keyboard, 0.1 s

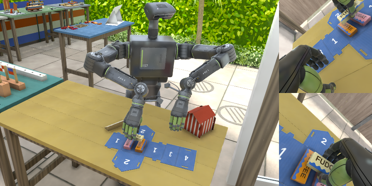R 14 713 935, 1 100 0, -34 0 -94, 31, tips 14 24 124, 21 70 125, 4 70 125, -12 70 123, -28 68 109. L 214 699 1015, 1 100 0, 42 -1 91, 47, tips 15 -16 124, 21 -78 126, 4 -78 125, -13 -78 122, -28 -81 109. Base. Camera 1578, 2 46 89, 100 -5 0

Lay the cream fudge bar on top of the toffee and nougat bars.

R> d2 f7 x15
